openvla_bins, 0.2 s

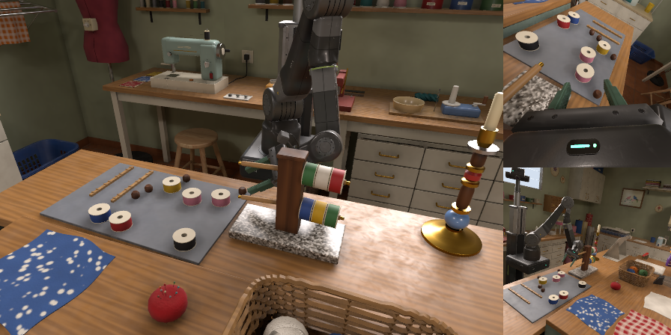R 0 33 943, -85 39 34, -9 -76 64, 63. Base. Camera 570, 0 -88 -48

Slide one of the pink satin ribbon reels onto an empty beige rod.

105 131 133 98 156 127 146 128 128 128
